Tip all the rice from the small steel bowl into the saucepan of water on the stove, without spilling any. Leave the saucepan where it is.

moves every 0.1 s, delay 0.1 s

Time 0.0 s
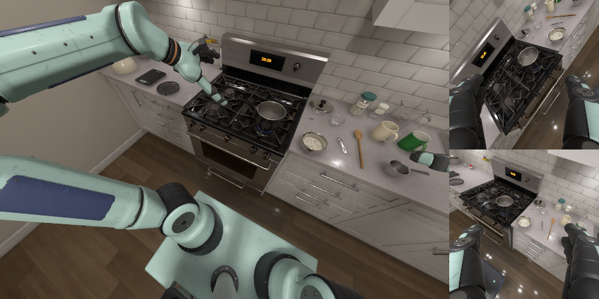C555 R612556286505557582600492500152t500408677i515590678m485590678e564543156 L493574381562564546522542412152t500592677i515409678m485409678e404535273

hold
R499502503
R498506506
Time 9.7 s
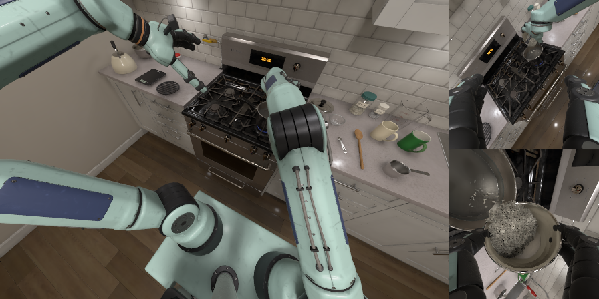C555 R586626424557564551534425556113t500429677i515567678m485563678e533559303 L476564385562564546522542412152t500592677i515409678m485409678e401537272

R494498501498501491500 L500500500
R494497501498500491500
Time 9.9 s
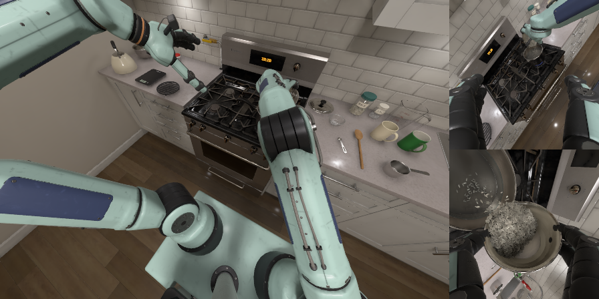C555 R585626424561561551529423557113t500429677i515567678m485563678e530562303 L476564385562564546522542412152t500592677i515409678m485409678e401537272

R494498501499500491500
R494498500499500491500
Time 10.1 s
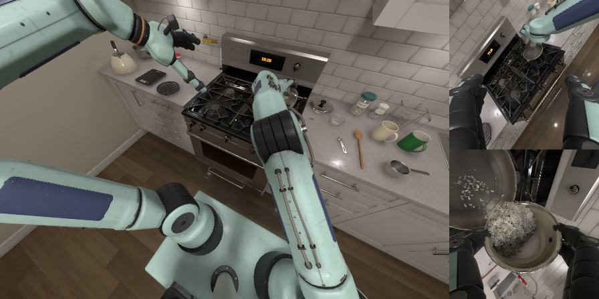C555 R583625424565557549524422558113t500429677i515567678m485563678e526565304 L476564385562564546522542412152t500592677i515409678m485409678e401537272

R494498501498500491500
R494498501498500491500
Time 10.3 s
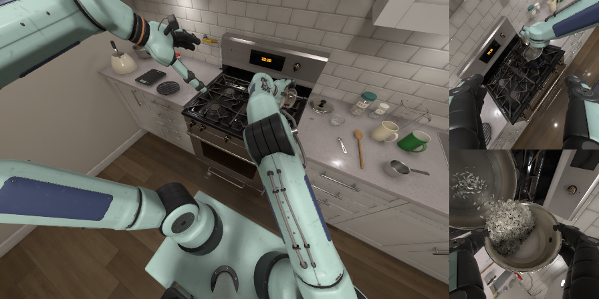C555 R582625424569553549519421559113t500429677i515567678m485563678e523567304 L476564385562564546522542412152t500592677i515409678m485409678e401537272

R494498501499500491500
R494499501499500491500
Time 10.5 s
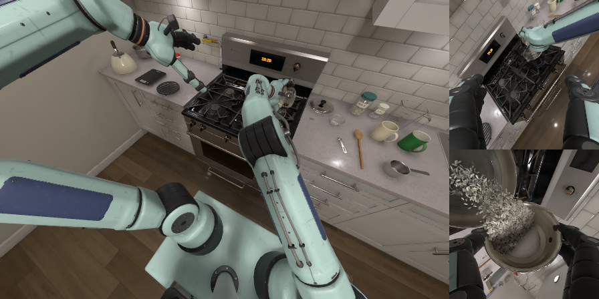C555 R581625425572550548514421560113t500429677i515567678m485563678e521570305 L476564385562564546522542412152t500592677i515409678m485409678e401537272

R494498501498500491500
R494499501498500491500
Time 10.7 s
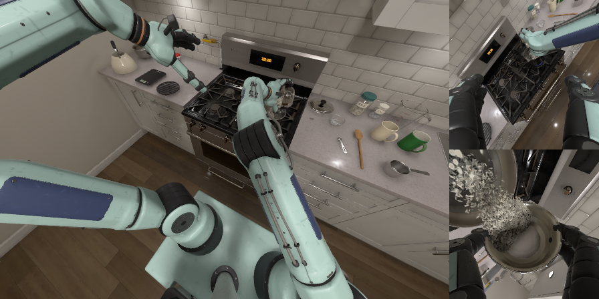C555 R580624425575545548509421561113t500429677i515567678m485563678e518573306 L476564385562564546522542412152t500592677i515409678m485409678e401537272

R494499500498500491500
R494498501499500491500
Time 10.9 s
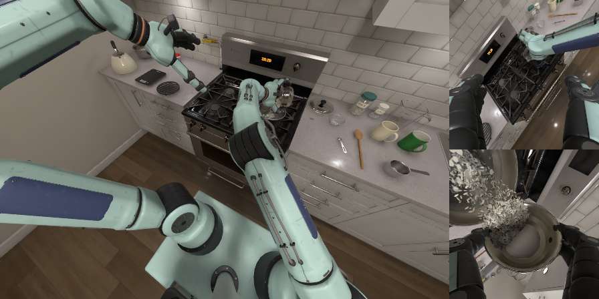C555 R579624425578541547504422562113t500429677i515567678m485563678e516576306 L476564385562564546522542412152t500592677i515409678m485409678e401537272

R494499501499500491500
R494499501498500491500
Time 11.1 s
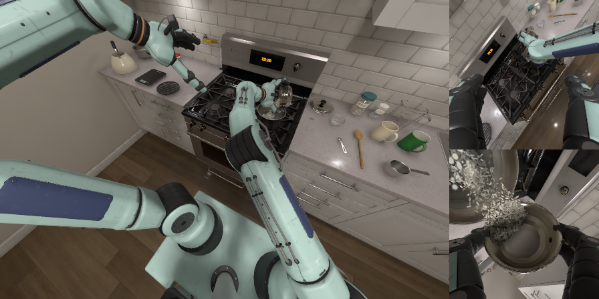C555 R577623426581535547497423563113t500429677i515567678m485563678e512581307 L476564385562564546522542412152t500592677i515409678m485409678e401537272

R493499501498500491500
R493499501499500491500
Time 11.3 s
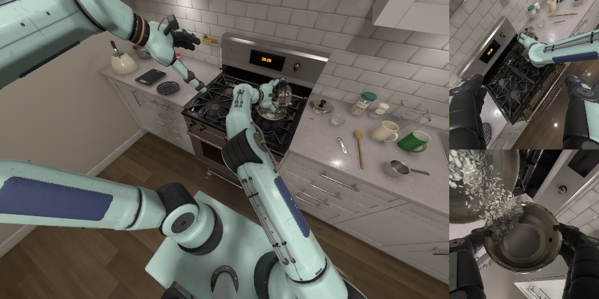C555 R576623426583532546493424564113t500429677i515567678m485563678e512583307 L476564385562564546522542412152t500592677i515409678m485409678e401537272

R494499501499500490500
R493499501498500490500
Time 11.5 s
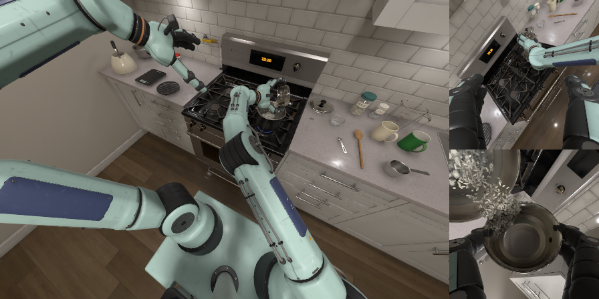C555 R575623426585527546488425565113t500429677i515567678m485563678e510586307 L476564385562564546522542412152t500592677i515409678m485409678e401537272

R493499501498501490500
R493499501498501490500
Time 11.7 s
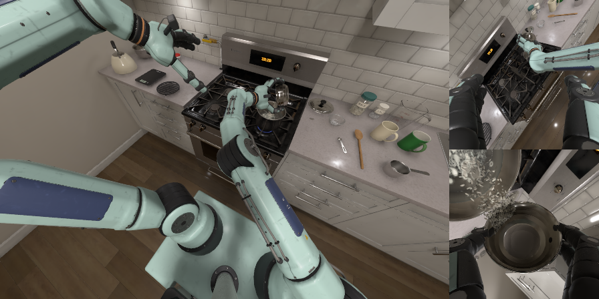C555 R573623426586521546483427566113t500430677i515567678m485563678e508590307 L476564385562564546522542412152t500592677i515409678m485409678e401537272

R493500502498500489500
R492500502498500488500
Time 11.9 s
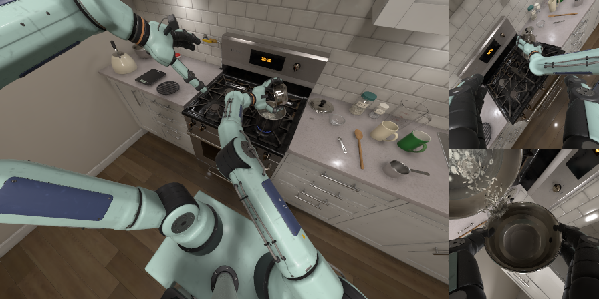C555 R572622426588516545478430568113t500430677i515567678m485564678e507594308 L476564385562564546522542412152t500592677i515409678m485409678e401537272

R493500501498500488500
R494499501499500490500
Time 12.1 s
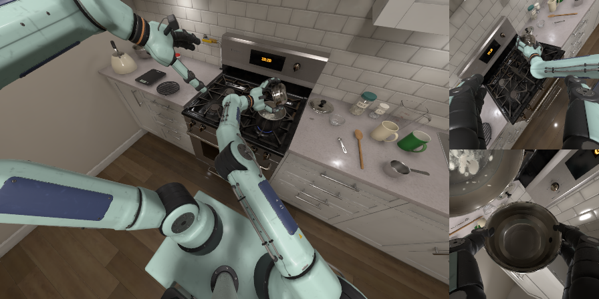C555 R570622427589509545472433569113t500430677i515567678m485564678e506598309 L476564385562564546522542412152t500592677i515409678m485409678e401537272

R496499500499500493500
R498500500499500496500
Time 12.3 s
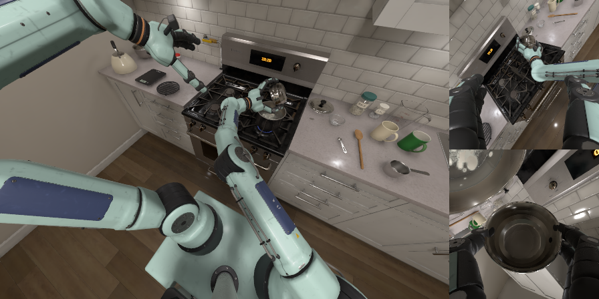C555 R569622427589502545467436569113t500430677i515567678m485564678e505602309 L476564385562564546522542412152t500592677i515409678m485409678e401537272

R499500500500500498500
hold
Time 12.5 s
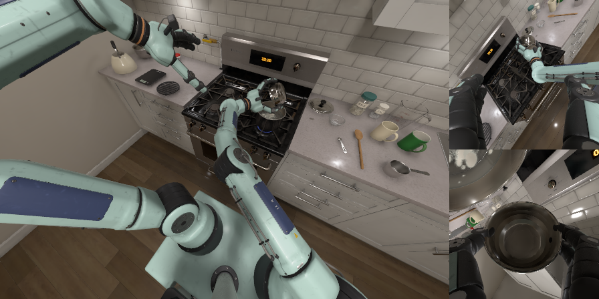C555 R568622427589500545465438570113t500430677i515567678m485564678e505604309 L476564385562564546522542412152t500592677i515409678m485409678e401537272

hold
hold
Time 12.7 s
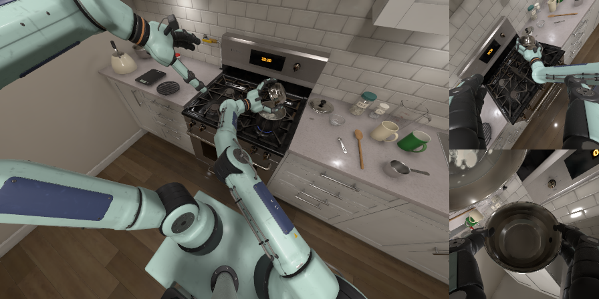C555 R568622427589499545465438570113t500430677i515567678m485564678e505604309 L476564385562564546522542412152t500592677i515409678m485409678e401537272

hold
hold
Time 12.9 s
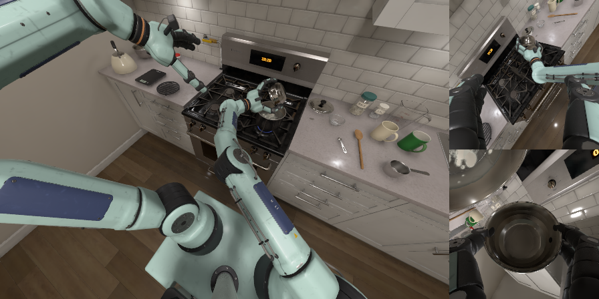C555 R568622427589499545465438570113t500430677i515567678m485564678e505604309 L476564385562564546522542412152t500592677i515409678m485409678e401537272

R502499498501500501500
R505499496502501504500
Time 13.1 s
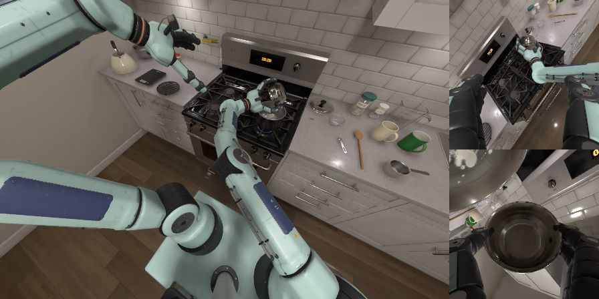C555 R568622427589499545465438570113t500430677i515567678m485564678e505604309 L476564385562564546522542412152t500592677i515409678m485409678e401537272

R509499492504501508500
R513500488506502511500
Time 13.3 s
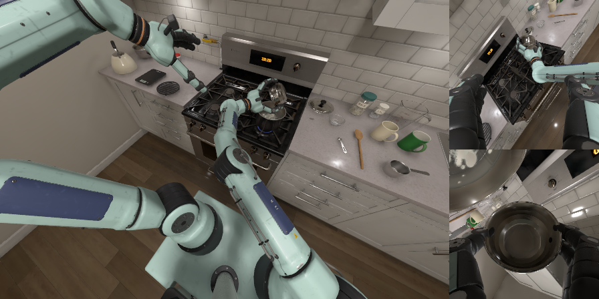C555 R569622426590501544466436569113t500430677i515567678m485564678e505603309 L476564385562564546522542412152t500592677i515409678m485409678e401537272

R515499486508503513500
R517499484509503515500
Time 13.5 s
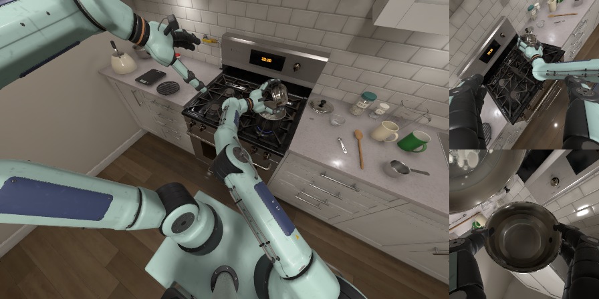C555 R572622424590506543472431566113t500430677i515567678m485564678e504599307 L476564385562564546522542412152t500592677i515409678m485409678e401537272

R519501483509503516500
R519501483510503516500
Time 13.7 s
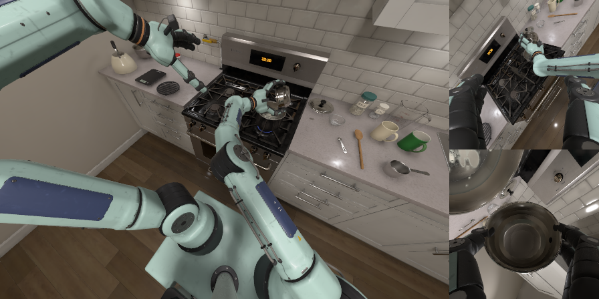C555 R575622421590512542482424562113t500430677i515567678m485564678e503593305 L476564385562564546522542412152t500592677i515409678m485409678e401537272

R519501483510504516500
R519502483509504516500
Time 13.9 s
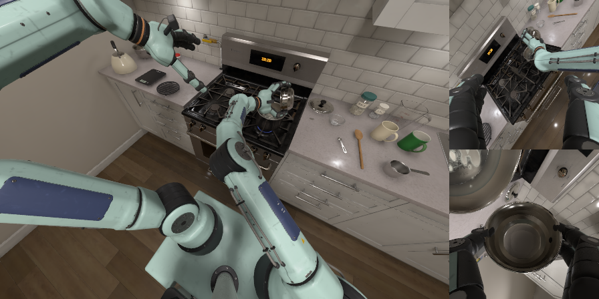C555 R579622417589520541492418556113t500430677i515567678m485563678e503587303 L476564385562564546522542412152t500592677i515409678m485409678e401537272

R519503483509503516500
R518503483509503517500
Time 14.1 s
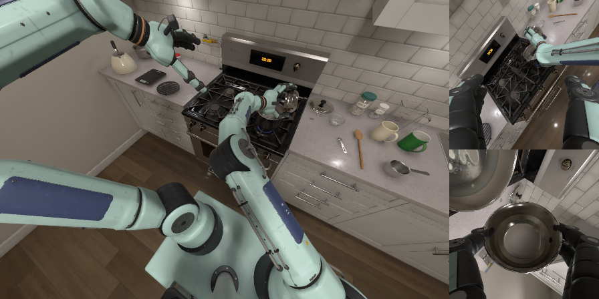C555 R583623413587527541504413550113t500430677i515567678m485563678e504581301 L476564385562564546522542412152t500592677i515409678m485409678e401537272

R518503483509503517500
R519504483509503516500
